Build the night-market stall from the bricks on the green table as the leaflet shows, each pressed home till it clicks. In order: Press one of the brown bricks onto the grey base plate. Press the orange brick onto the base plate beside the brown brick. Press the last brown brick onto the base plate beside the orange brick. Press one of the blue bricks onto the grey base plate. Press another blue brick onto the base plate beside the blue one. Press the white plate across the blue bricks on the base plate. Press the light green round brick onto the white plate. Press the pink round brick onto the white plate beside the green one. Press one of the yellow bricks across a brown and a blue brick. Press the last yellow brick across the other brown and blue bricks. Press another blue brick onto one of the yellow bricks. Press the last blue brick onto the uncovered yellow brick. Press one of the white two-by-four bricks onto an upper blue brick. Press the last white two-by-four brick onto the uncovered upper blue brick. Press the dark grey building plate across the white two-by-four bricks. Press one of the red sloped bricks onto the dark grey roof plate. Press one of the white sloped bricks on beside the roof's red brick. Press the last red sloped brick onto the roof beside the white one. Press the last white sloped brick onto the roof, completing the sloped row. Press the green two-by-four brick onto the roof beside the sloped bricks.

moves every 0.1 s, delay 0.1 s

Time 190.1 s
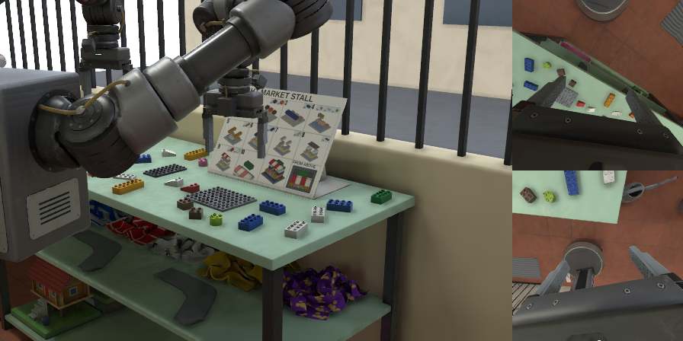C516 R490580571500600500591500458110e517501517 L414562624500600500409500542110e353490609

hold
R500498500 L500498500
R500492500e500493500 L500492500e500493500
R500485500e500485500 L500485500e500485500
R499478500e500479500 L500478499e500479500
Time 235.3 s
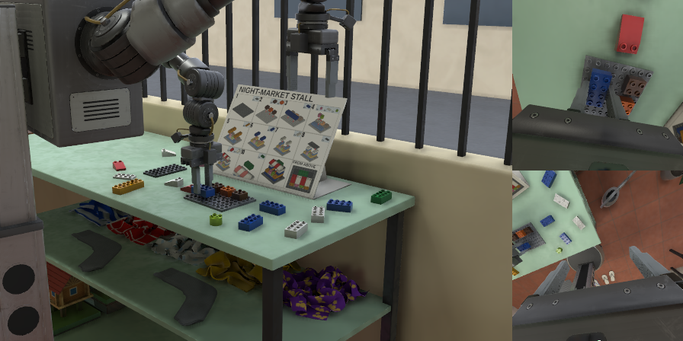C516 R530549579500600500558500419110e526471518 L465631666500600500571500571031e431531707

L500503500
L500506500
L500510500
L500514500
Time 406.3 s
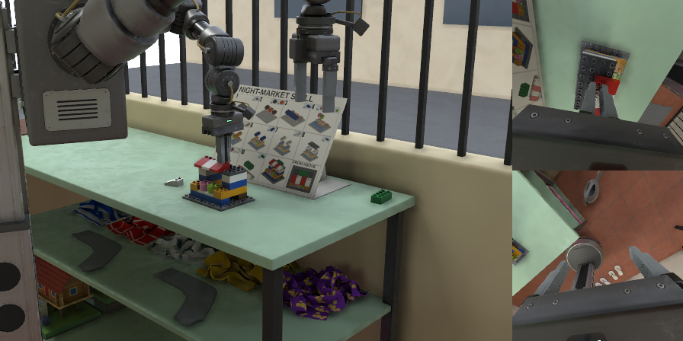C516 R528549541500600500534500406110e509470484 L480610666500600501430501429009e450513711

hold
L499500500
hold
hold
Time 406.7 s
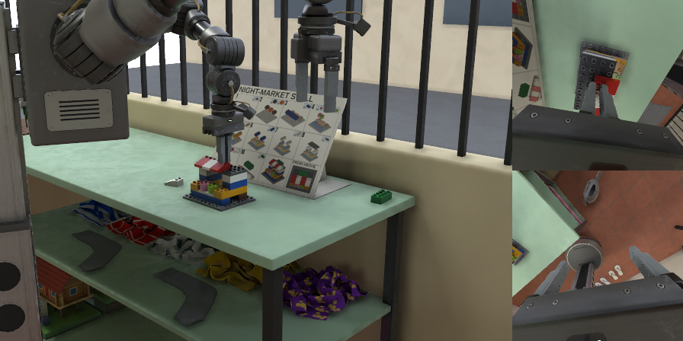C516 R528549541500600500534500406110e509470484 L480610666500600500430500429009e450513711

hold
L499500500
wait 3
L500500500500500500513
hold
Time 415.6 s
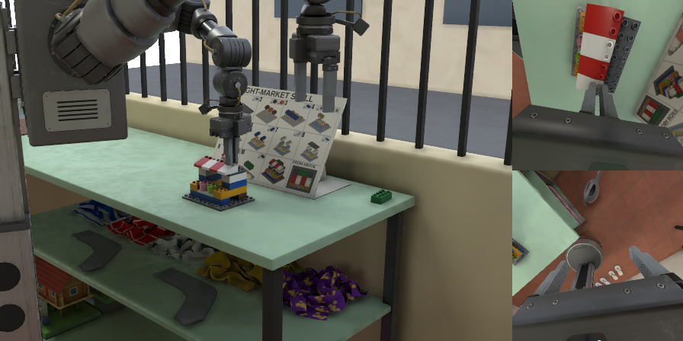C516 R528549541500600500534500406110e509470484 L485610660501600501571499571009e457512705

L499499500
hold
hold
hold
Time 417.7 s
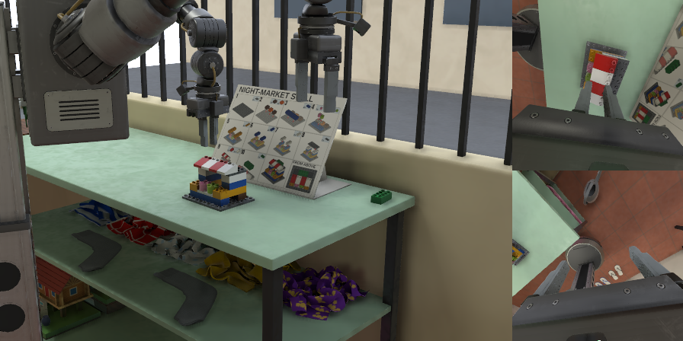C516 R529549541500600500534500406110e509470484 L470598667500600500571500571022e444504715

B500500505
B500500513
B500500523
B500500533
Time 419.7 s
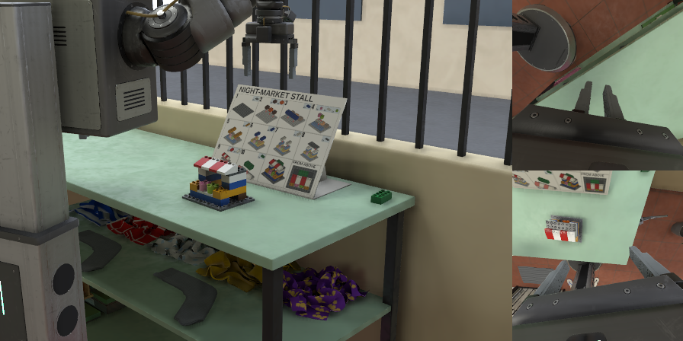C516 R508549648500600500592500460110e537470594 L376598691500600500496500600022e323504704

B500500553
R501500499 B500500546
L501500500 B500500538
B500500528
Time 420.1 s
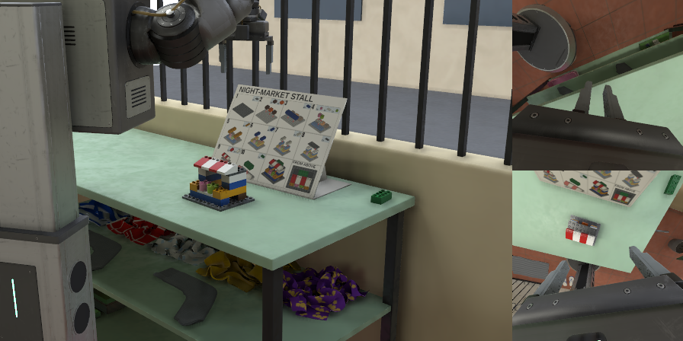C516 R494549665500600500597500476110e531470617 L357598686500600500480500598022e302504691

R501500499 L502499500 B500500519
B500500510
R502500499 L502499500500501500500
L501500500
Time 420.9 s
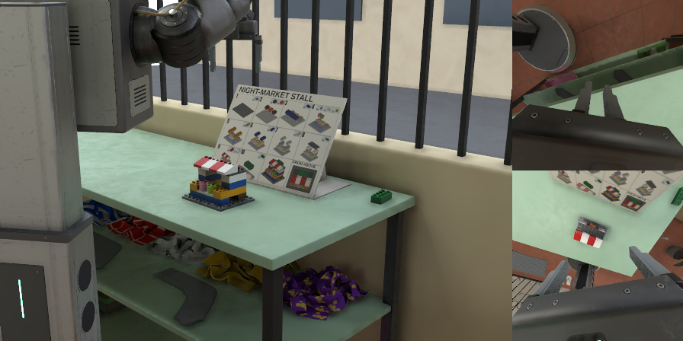C516 R488549671500600500598500482110e528470625 L350598683500600500475500597022e295503685

R505504499500494500466e501498496
R511508499500487500500e502496493
R518512498500479500500e507501492
R523516497500472500500e512508491
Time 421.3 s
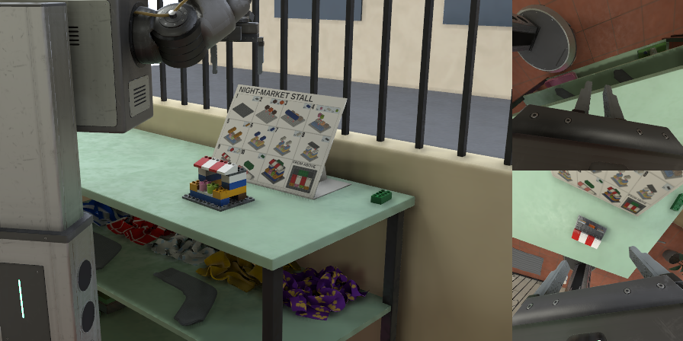C516 R490551671500600500600500491102e528469624 L350598683500600500475500597022e296503685

R526519496500469500500e515513491
R527520495500468500500e515513490
R527519495500468500500
R526519494500468500500
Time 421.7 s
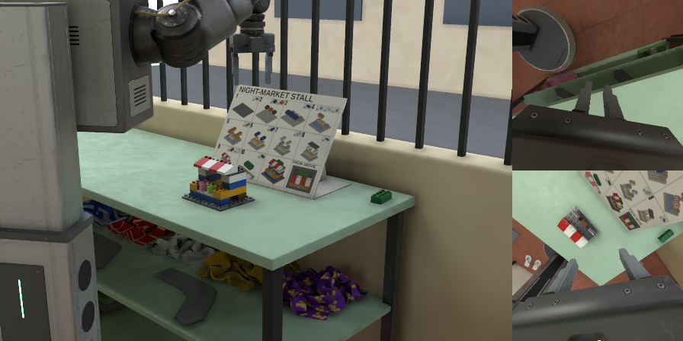C516 R502559669500600500592500539076e536475619 L350598683500600500475500597022e296503685

R526519493500468500500
R526519492501467500500
R526519492500467499500
R526519491500467499500
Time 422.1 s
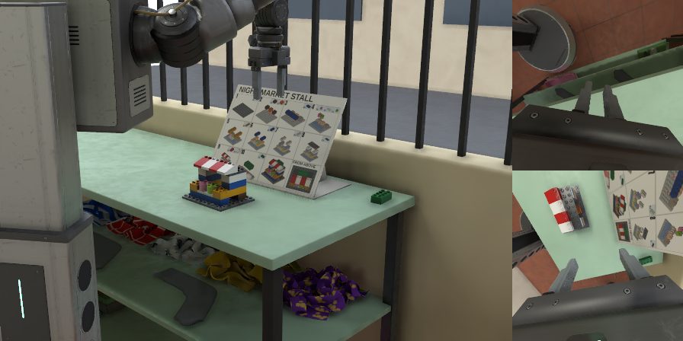C516 R512566666499600500568500573076e541480615 L350598683500600500475500597022e295503685

R526519490500468500500
R526519490500468500500
R526519489500467500500
R526519489500467500500
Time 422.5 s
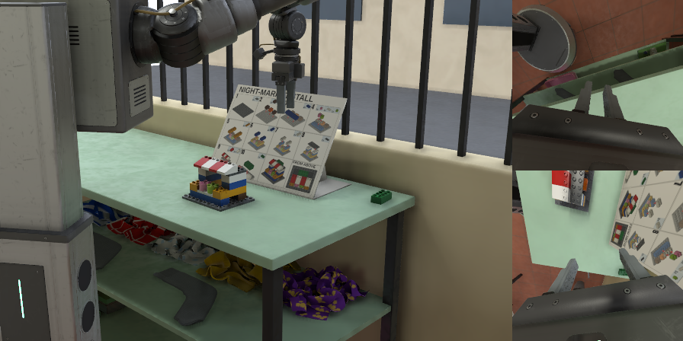C516 R523575662500600500527500596076e546486609 L350598683500600500475500597022e295503685

R526519489501468500500
R526519490501468499500e512522484
R526519492500467499500
R526520493500467500500
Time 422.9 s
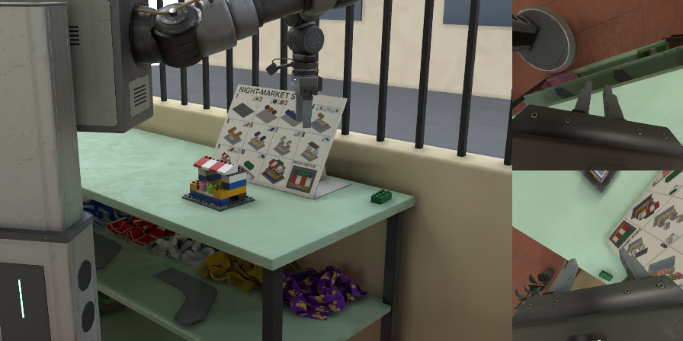C516 R534583658500600500480500598076e551494603 L350598683500600500475500597022e295503685

R526519495500468500500e507518490
R526519496500468500500
R526519497500467500500
R526519499501467500500e503514497
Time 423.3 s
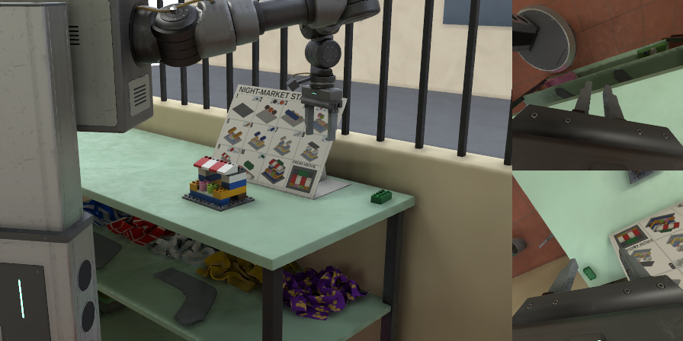C516 R547592655499600499433500574076e553502599 L350598683500600500475500597022e295503685

R527519500501467499500e503518499
R527519501500467499500e502514501
R527519503500467500500e500512506
R527519504500468500500e499513509
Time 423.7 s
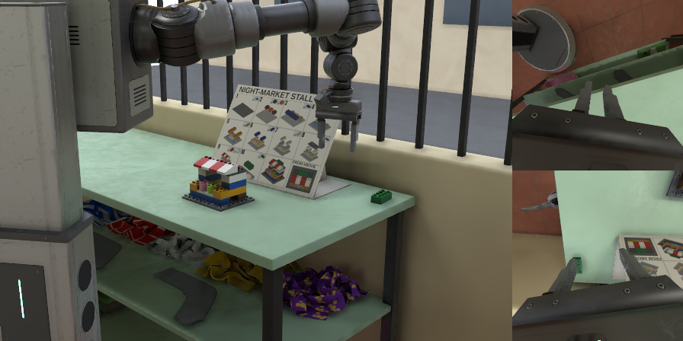C516 R558600656500600500406500534076e554508600 L350598683500600500475500597022e296503685

R527519506501468500500e499514509
R527519507501468499500e497514513
R527519508501467499500e495515517
R526519508500467500500e495515520
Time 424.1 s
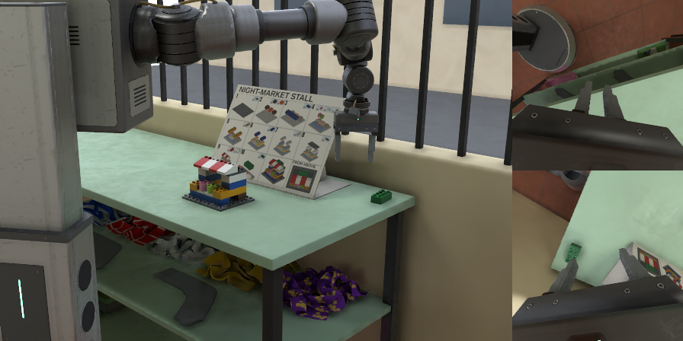C516 R568608658500600500400500494076e553513604 L350598683500600500475500597022e295503685

R527520508500468500500e492517523
R527521508500468499500e491520525
R526522508501469500500e488521527
R524523507501471500500e485524528
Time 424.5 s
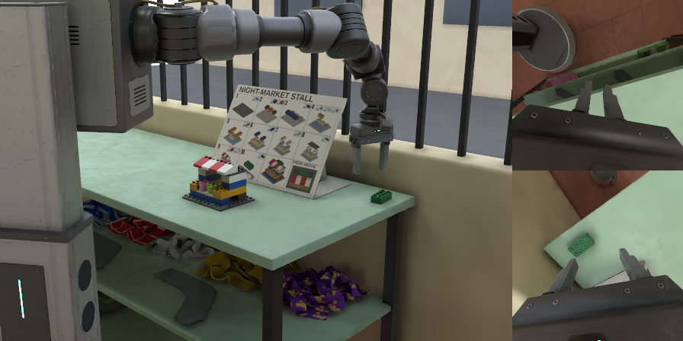C516 R580616661500600499414500449076e550520614 L350598683500600500475500597022e296503685

R518520506501478499500
R511517503500486499500
R506510501500493499500
hold
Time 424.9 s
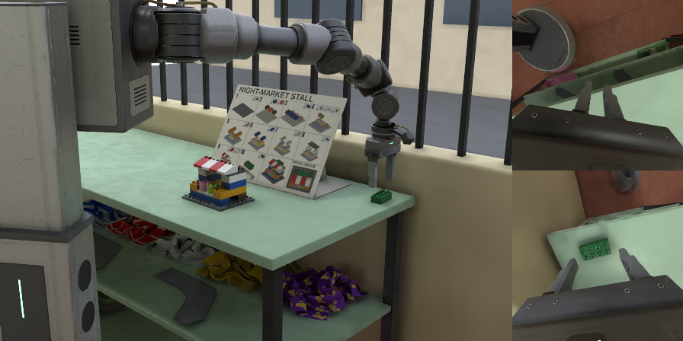C516 R588626664500600500436500423076e544530625 L350598683500600500475500597022e296503685

hold
hold
R500507501500499500500
R500514502500497500500
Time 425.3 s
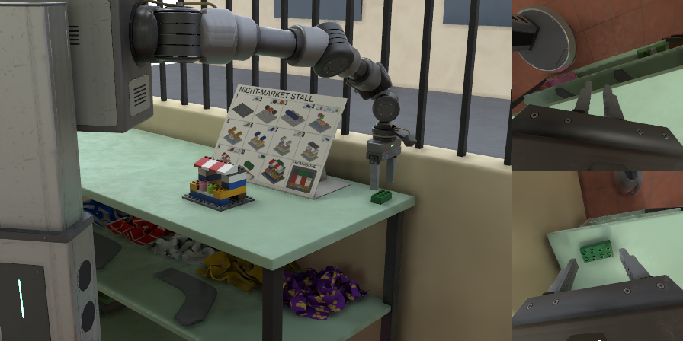C516 R588626664500600500437500423076e543531625 L350598683500600500475500597022e296503685

R500518501
R500517500
R500513500
R500508499
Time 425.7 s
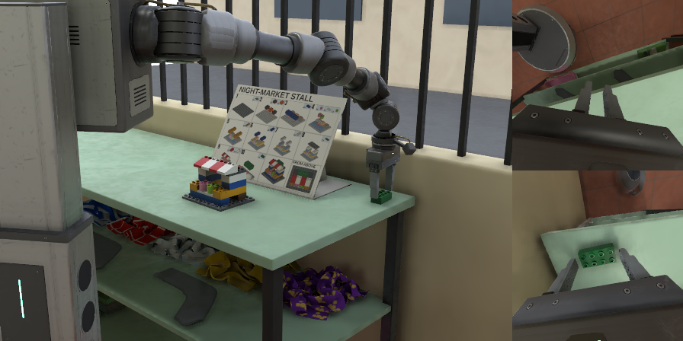C516 R588633664500600500439500421076e541537627 L350598683500600500475500597022e296503685

hold
R500501500
hold
hold
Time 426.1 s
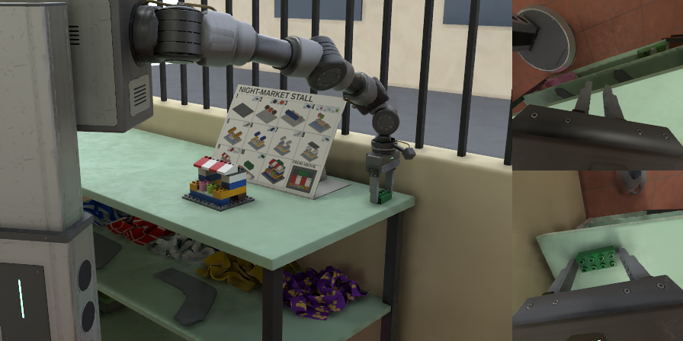C516 R588635664500600500439500421076e540539628 L350598683500600500475500597022e296503685

R500499500500500500460
R500499500500500500460
R500500500500500500460
R500500500
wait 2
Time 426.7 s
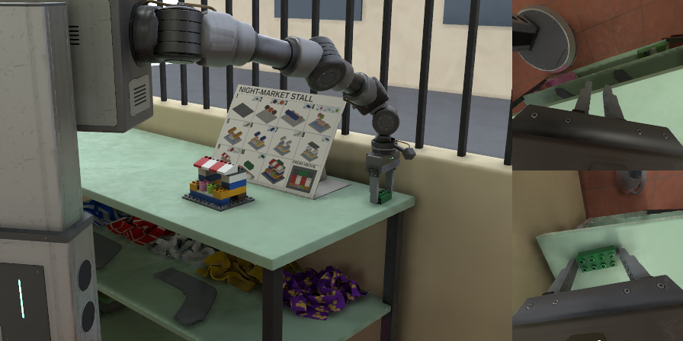C516 R588635664500600500439500421074e540539628 L350598683500600500475500597022e296503685

R500500500500500500460
R500500500500500500490
R499498499500500500490
R497490498500501500490
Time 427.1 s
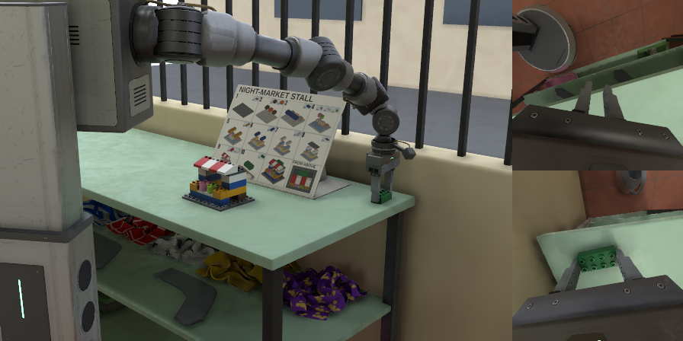C516 R588635664500600500439500421063e540539628 L350598683500600500475500597022e296503685

R493481495500504500500
R480475488500509501500
R467473482500514501500e530472451
R459475478500517500500
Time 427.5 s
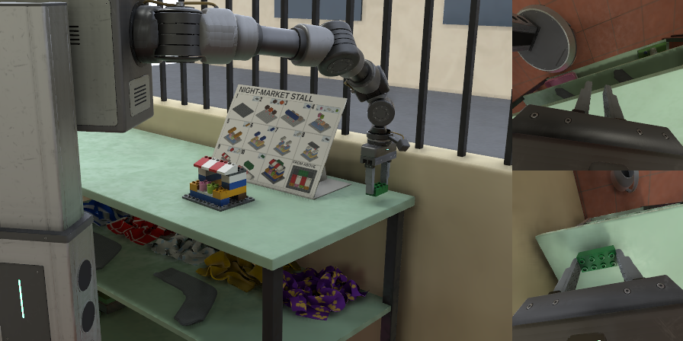C516 R582627661500600500431500427063e547529620 L350598684500600500475500597022e296503685

R456479476500519500500
R453482476500520501500
R452485476500521501500
R451487476499521501500e506493473
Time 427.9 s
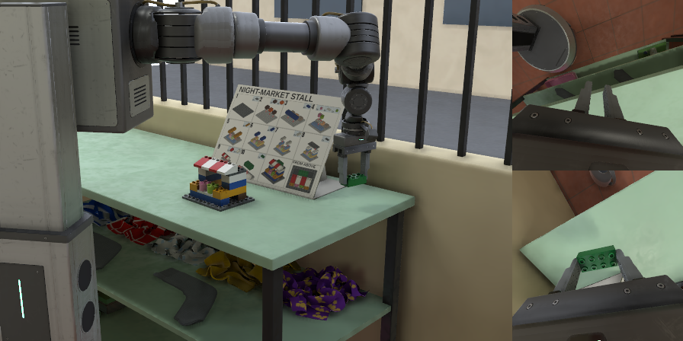C516 R561617650501600501412501452063e556522595 L350598683500600500475500597022e296503685

R451488479499521501500
R450488484499522501500
R449487490499523501500
R449487496499524501500
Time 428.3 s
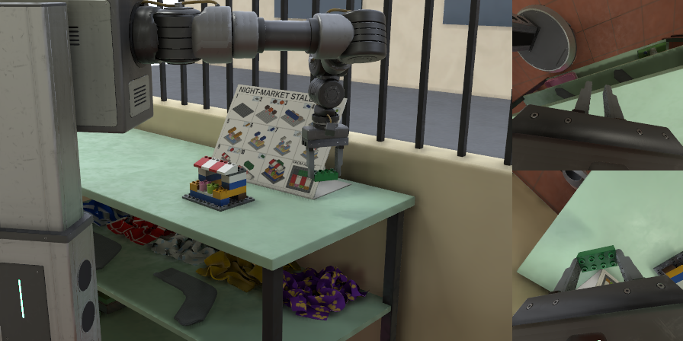C516 R541612643501600501402501482063e557520590 L350598683500600500475500597022e296503685

R449487502499523501500
R450487509499523501500e494491532 Le499500500
R451487515500523501500e489483541
R453487521500522501500e485478548
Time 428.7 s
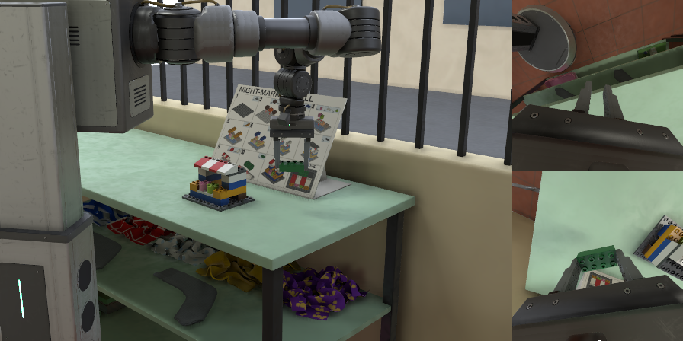C516 R520606646501600501401500516063e554517602 L350598683500600500475500597022e295503685

R454487525499521501500e480480552
R456488529499521501500e475483553
R457489532500521500500
R458490533500521500500e471486548
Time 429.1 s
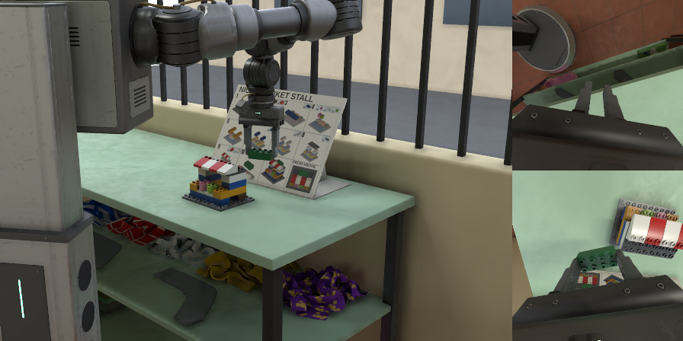C516 R503602657500600500409500541063e548510619 L350598683500600500475500597022e295503685

R458493532500521500500e466485547
R461500530500519500500e466491542
R466506527500516500500
R478513517500511501500
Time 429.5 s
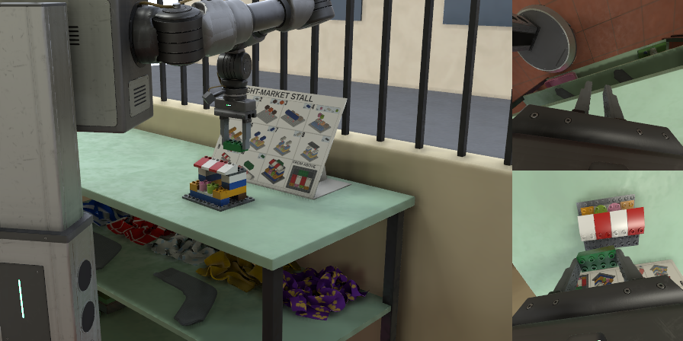C516 R484600671501600499426501567063e530506642 L350598683500600500475500597022e296503685

R490517508501506501500
R499512502
hold
R500500499
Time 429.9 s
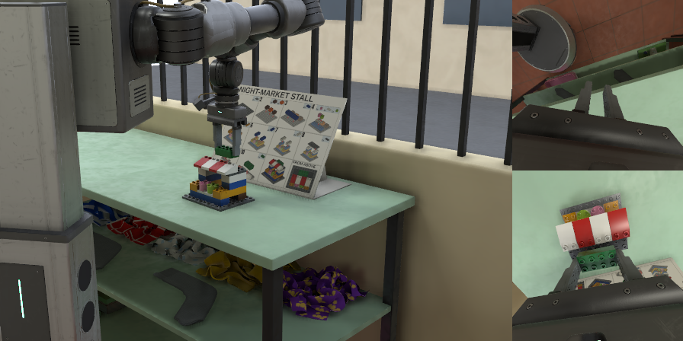C516 R482605673500600500430500571063e528509644 L350598683500600500475500597022e296503685

hold
hold
hold
R499505500
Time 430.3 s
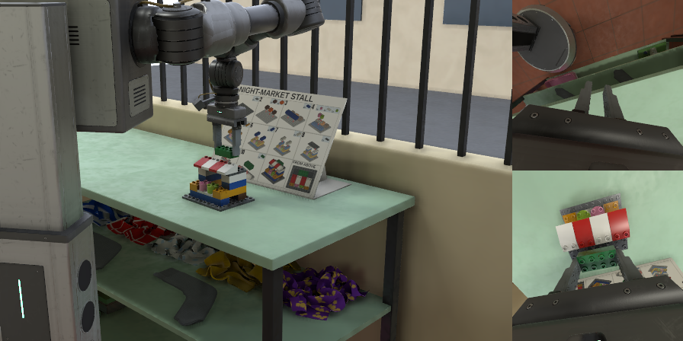C516 R482605673500600500430500571063e528509645 L350598683500600500475500597022e296503685

R498511500500499500500
R498513500
R499511500
R499508499
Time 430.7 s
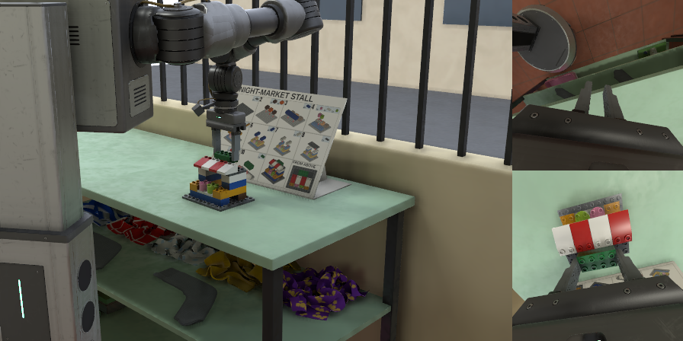C516 R481609673500600500429500571063e528512646 L350598683500600500475500597022e295503685

R500505499
R500503499
R500503500
hold
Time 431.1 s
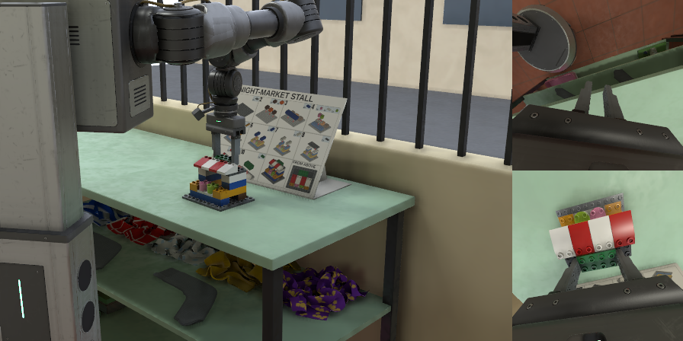C516 R481612673500600500429500571063e527514646 L350598683500600500475500597022e295503685

R499502500
hold
hold
R500507500
R500512500
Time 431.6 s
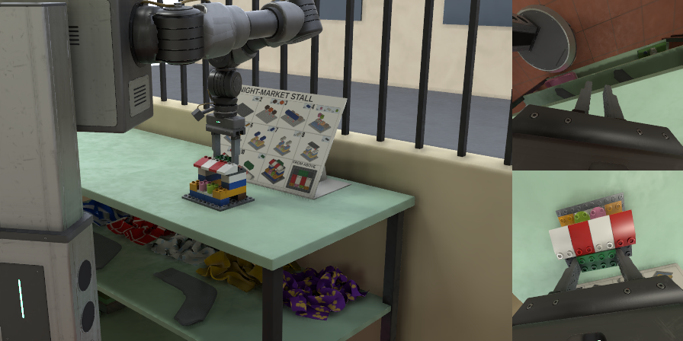C516 R481612673500600500429500571063e527514646 L350598683500600500475500597022e296503685

R500516500
R500517500
R500518500
R500515500
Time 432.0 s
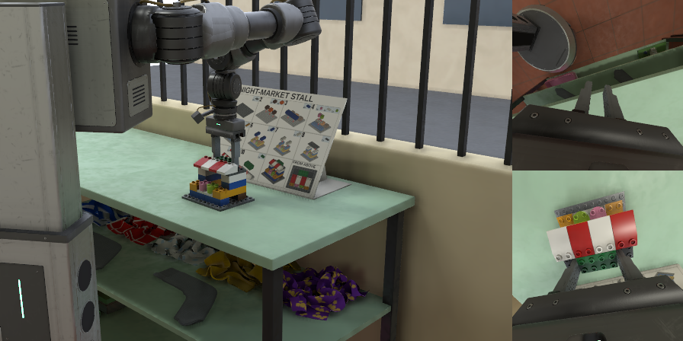C516 R481613673500600501429500571064e527516646 L350598683500600500475500597022e296503685

R500508500
R500501500
R500500500
hold
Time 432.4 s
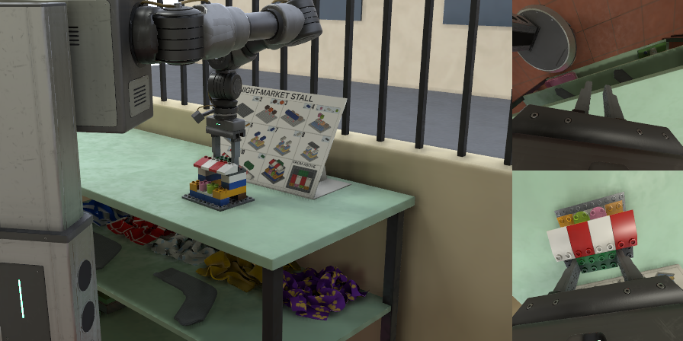C516 R481613673500600500429500571063e527516646 L350598684500600500475500597022e295503685

hold
hold
hold
R500500500500500500513
hold
